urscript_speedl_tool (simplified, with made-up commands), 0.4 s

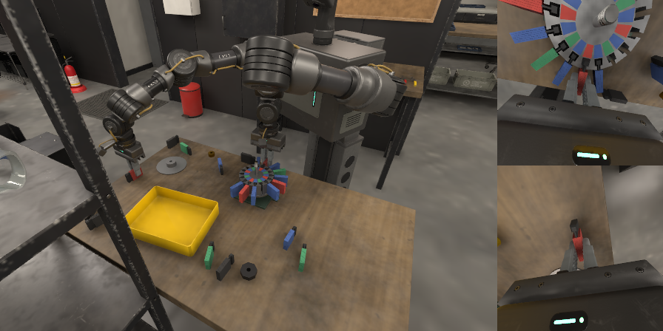R -433 614 786, 0 100 0, -84 0 55, 12. L 60 565 770, 0 100 0, -88 0 48, 11. Base. Camera 641, -1 60 80, 100 1 0

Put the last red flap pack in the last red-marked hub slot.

right: speedl(in_tool([0.000, 0.000, 0.000, 0.00, 0.00, 0.00]), a=5)
right: rq_move(255)
left: speedl(in_tool([0.002, 0.000, 0.013, 0.00, 0.00, 0.00]), a=5)
left: rq_move(202)
set_base([0.000, 0.000, 0.000])
